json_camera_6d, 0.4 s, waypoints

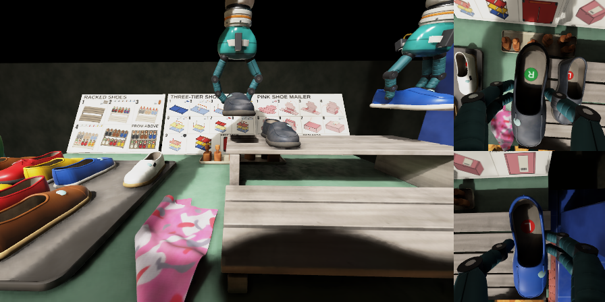R 466 -151 428, -1 89 46, 100 1 0, 48, tips 0 -33 145, 12 31 146, -12 33 146. L 24 -145 430, 0 89 46, 100 0 1, 47, tips 0 33 145, 12 -30 146, -12 -32 147. Base. Head 0 15. Camera 202, 0 -97 -26
{"right": {"position": [0.466, -0.151, 0.428], "rotation": [0.001, -0.457, 0.890, 1.000, 0.008, 0.004], "gripper": 0.048, "thumb": [0.000, -0.033, 0.145], "index": [0.012, 0.031, 0.146], "middle": [-0.012, 0.033, 0.146]}, "left": {"position": [0.024, -0.145, 0.430], "rotation": [-0.006, -0.462, 0.887, 1.000, 0.000, 0.006], "gripper": 0.047, "thumb": [0.000, 0.033, 0.145], "index": [0.012, -0.030, 0.146], "middle": [-0.012, -0.032, 0.147]}, "base": [0.000, 0.000, 0.000], "head": [-0.001, 0.263]}

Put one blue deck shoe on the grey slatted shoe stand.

{"right": {"position": [0.483, -0.122, 0.425], "rotation": [0.033, -0.448, 0.893, 0.999, 0.041, -0.016], "gripper": 0.033, "thumb": [0.000, -0.008, 0.137], "index": [0.012, 0.011, 0.141], "middle": [-0.012, 0.012, 0.141]}, "left": {"position": [0.048, -0.115, 0.438], "rotation": [0.015, -0.447, 0.894, 1.000, 0.009, -0.013], "gripper": 0.032, "thumb": [0.000, 0.008, 0.138], "index": [0.012, -0.011, 0.141], "middle": [-0.012, -0.010, 0.140]}, "base": [0.000, 0.000, 0.000], "head": [0.000, 0.263]}
